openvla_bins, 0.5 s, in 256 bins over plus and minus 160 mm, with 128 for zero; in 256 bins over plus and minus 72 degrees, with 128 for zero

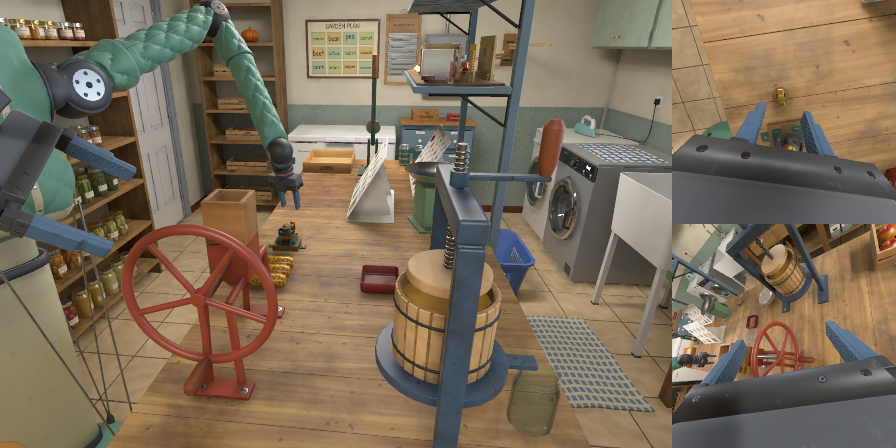R -253 -21 476, 73 39 56, 12 73 -67, 110. L -163 -71 1513, 11 82 56, 88 18 -43, 50. Base. Camera 650, -1 -92 -39

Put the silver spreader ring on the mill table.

129 128 129 128 128 128 255 124 147 82 160 127 112 115 128 128 128
